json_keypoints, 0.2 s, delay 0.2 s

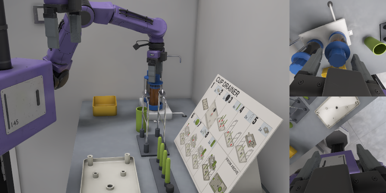R 350 -78 1174, 0 0 -100, 0 -100 0, 94. L 432 475 946, 0 0 -100, -5 -100 0, 76. Base. Camera 813 -777 1296, -31 90 -32, 94 33 2
{"right": {"points": [350.2, -78.0, 1294.0, 350.1, -21.0, 1174.0, 350.2, -135.0, 1173.9]}, "left": {"points": [432.4, 475.7, 1065.6, 430.2, 427.6, 945.8, 434.5, 523.2, 945.5]}, "base": [0.0, 0.0, 0.000]}

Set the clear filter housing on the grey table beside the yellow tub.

{"right": {"points": [350.0, -78.1, 1294.1, 350.0, -21.0, 1174.1, 350.0, -135.0, 1174.0]}, "left": {"points": [432.7, 475.7, 1066.1, 389.9, 453.5, 946.2, 474.7, 497.8, 945.9]}}
